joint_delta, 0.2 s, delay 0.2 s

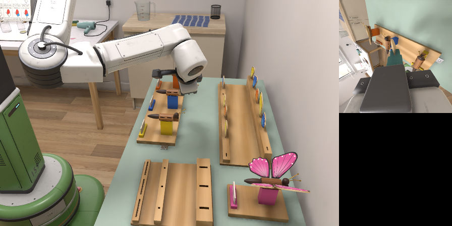R joints 95 64 -106 124 97 -73 15, 657 -78 173, -4 66 -75, 21 -73 -65, 2. Torso joints 605. Base. Camera 630 -910 638, -2 83 -56, 100 2 -2

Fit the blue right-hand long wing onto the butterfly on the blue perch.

R587452429543473560607498 B500500500
